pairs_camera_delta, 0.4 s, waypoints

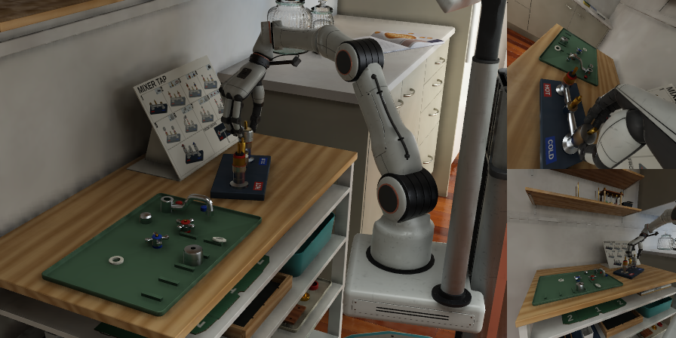R -26 -120 2115, -1 92 40, -71 28 -65, 38, tips 21 35 177, 33 95 178, 9 93 178, -14 61 79, -31 59 72. Base. Camera 857, 1 -92 -40

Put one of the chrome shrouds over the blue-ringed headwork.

position x=+0 y=+0 z=-1 rotation rx=-0.1 ry=+0.0 rz=+0.0 grip=+2 thumb thumb_x=+0 thumb_y=-2 thumb_z=+0 index index_x=+0 index_y=+2 index_z=+0 middle middle_x=+0 middle_y=+2 middle_z=+0 ring ring_x=-1 ring_y=+0 ring_z=+0 little little_x=+1 little_y=+0 little_z=+0 | base forward=+0 left=+0 turn_left=+0.0
